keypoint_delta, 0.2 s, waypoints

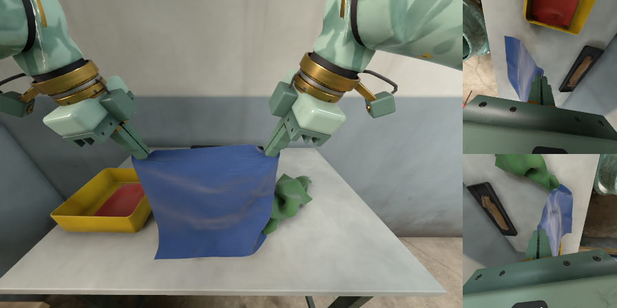R 77 144 253, -27 91 30, 0 31 -95, 2. L -177 153 259, 21 94 28, 0 -29 96, 2. Base. Head 0 32. Camera 1243, 0 52 85, 100 0 0

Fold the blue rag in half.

R500522519500490519500497512 L500518527500501494500498503 B500500500 E499500
